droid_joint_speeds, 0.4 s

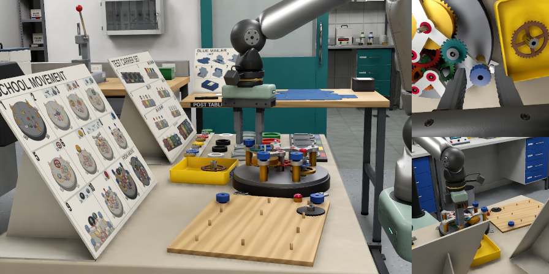R joints -35 11 -18 106 4 64 -58, 462 147 90, 0 0 -100, 96 -28 0, 34. Torso joints 384. Base. Camera 410 1383 337, 12 -97 -19, -99 -12 -2

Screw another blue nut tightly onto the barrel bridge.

[0.27, -0.01, 0.31, -0.01, -0.07, 0.01, -2.18, 0.69, 0.000, 0.000, 0.000, 0.000]
